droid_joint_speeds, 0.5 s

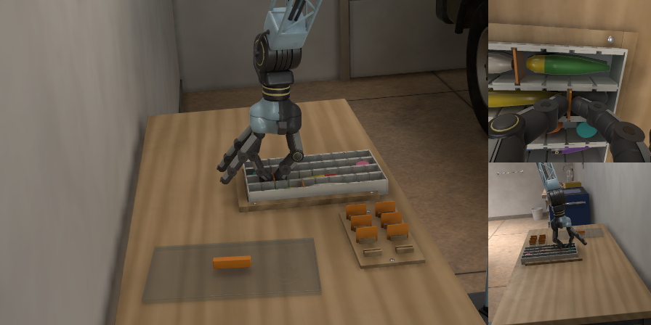R joints -16 76 -38 111 -78 -36 106, 608 -173 48, 8 -3 -100, 92 -39 9, 1, tips 0 -13 176, 30 109 170, 0 11 178, -30 114 166. Torso joints 815. Camera 1320 1208 723, -39 -84 -38, -89 45 -7

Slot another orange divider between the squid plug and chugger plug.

[0.00, 0.01, 0.00, -0.01, 0.00, 0.00, 0.00, 0.93, 0.000, -0.010, 0.001, 0.000, 0.013, -0.010, 0.000, 0.012, 0.001, 0.000, 0.009, -0.009, 0.000]
